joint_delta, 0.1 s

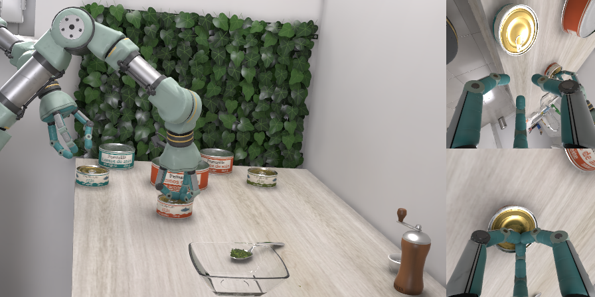R joints 150 19 123 95 21 66 125, 385 -566 41, 27 8 -96, 71 -69 14, 0, tips 0 -8 133, 6 4 133, -8 4 133. L joints 141 -9 -109 97 -47 34 51, 335 -271 106, 6 -60 -80, 90 -32 30, 44, tips 0 30 146, 25 -15 146, -26 -15 147. Torso joints 193. Camera -889 -1479 523, 82 52 -22, 55 -83 10

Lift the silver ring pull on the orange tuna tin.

R502499498497497505500500t500499498i500500498m500500498 L500500500501500500500499t500500500i500500500m500500499
